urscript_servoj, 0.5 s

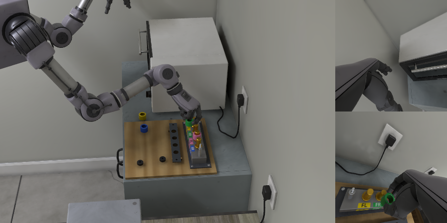R joints 22 16 82 -15 -84 56, 550 -475 115, 0 1 -100, 49 -87 -1, 26, tips 15 26 124, 22 67 125, 5 67 125, -12 43 56, -28 39 51. L joints 44 -13 97 -14 -103 -2, 616 192 328, 0 0 -100, -100 0 0, 96, tips 15 12 123, 26 -105 124, 5 -106 125, -16 -106 122, -40 -102 103. Torso joints 697. Base. Camera -442 -1766 1354, 45 66 -59, 82 -57 0
servoj([0.3797, 0.2832, 1.4378, -0.2629, -1.4672, 0.9749]) # right
rq_move(186) # right
set_thumb([0.015, 0.026, 0.124]) # right
set_index([0.022, 0.067, 0.125]) # right
set_middle([0.005, 0.067, 0.125]) # right
set_ring([-0.012, 0.043, 0.056]) # right
set_little([-0.028, 0.039, 0.051]) # right
servoj([0.7599, -0.2355, 1.6886, -0.2409, -1.7981, -0.0284]) # left
rq_move(0) # left
set_thumb([0.015, 0.012, 0.123]) # left
set_index([0.026, -0.105, 0.124]) # left
set_middle([0.005, -0.106, 0.125]) # left
set_ring([-0.016, -0.106, 0.122]) # left
set_little([-0.040, -0.102, 0.103]) # left
set_torso([0.697])
set_base([0.000, 0.000, 0.0000])

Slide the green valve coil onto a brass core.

servoj([0.4534, 0.2849, 1.3088, -0.2685, -1.4015, 0.9714]) # right
rq_move(225) # right
set_thumb([0.015, 0.033, 0.122]) # right
set_index([0.022, 0.063, 0.124]) # right
set_middle([0.005, 0.064, 0.124]) # right
set_little([-0.027, 0.039, 0.051]) # right
servoj([0.7608, -0.2349, 1.6873, -0.2395, -1.7989, -0.0276]) # left
set_base([0.000, 0.000, 0.0001])
